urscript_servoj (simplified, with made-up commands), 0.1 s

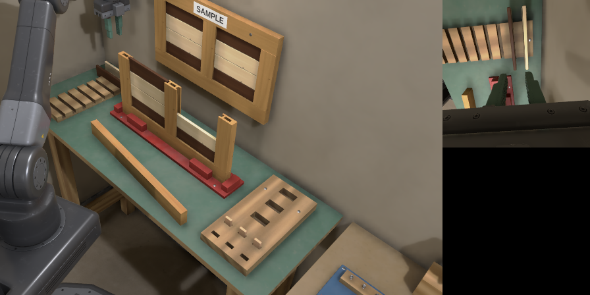R joints -21 59 33 0 88 -50, 737 193 230, -1 0 -100, 94 -33 -1, 28. Torso joints 471. Base. Camera -413 -644 973, 70 25 -66, 40 -91 8
servoj([-0.3702, 1.0263, 0.5768, 0.0004, 1.5431, -0.8672])
rq_move(190)
set_torso([0.471])
set_base([0.000, 0.000, 0.0000])

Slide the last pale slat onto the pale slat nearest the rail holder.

servoj([-0.3735, 1.1306, 0.5043, 0.0010, 1.5047, -0.8646])
